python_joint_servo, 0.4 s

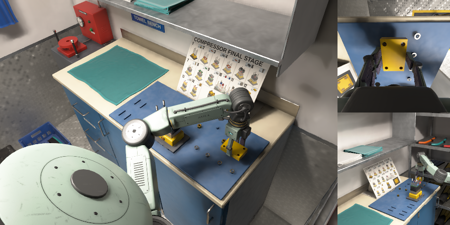R joints -73 107 77 97 -108 -100 49, 687 188 74, 0 0 -100, -97 -24 0, 58. Torso joints 618. Base. Camera 193 -253 912, 32 64 -70, 85 -52 -9
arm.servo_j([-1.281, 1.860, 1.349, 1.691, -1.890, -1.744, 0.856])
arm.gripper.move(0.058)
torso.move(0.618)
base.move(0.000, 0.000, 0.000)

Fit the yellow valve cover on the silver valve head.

arm.servo_j([-1.359, 1.900, 1.278, 1.690, -1.940, -1.804, 0.927])
arm.gripper.move(0.048)
